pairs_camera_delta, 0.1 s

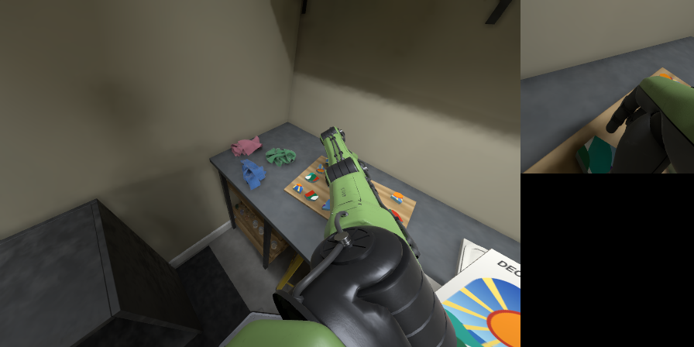R 411 -34 857, 9 52 85, 94 24 -25, 36, tips 15 12 124, 15 82 125, 6 43 74, -10 40 66. Base. Head -40 45. Camera 631, 0 -71 -71

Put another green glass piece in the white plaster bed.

position x=+0 y=+9 z=+9 rotation rx=+0.2 ry=-0.7 rz=-0.1 grip=-1 thumb thumb_x=+0 thumb_y=+0 thumb_z=+0 index index_x=+0 index_y=+0 index_z=+0 middle middle_x=+0 middle_y=+0 middle_z=-1 ring ring_x=+0 ring_y=+0 ring_z=+0 | base forward=+0 left=+0 turn_left=+0.0 | head pan=+0.2 tilt=+0.0
